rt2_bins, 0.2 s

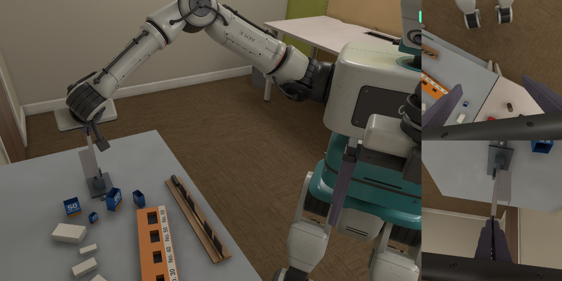R 302 -744 972, -46 -61 -65, 81 -59 -1, 3. L 441 -19 1079, 0 0 -100, 0 100 0, 128. Base. Camera 839 -104 1438, -75 -37 -55, -45 89 2

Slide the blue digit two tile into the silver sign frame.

0 129 129 124 128 128 128 254 128 128 128 128 128 128 0 128 128 128
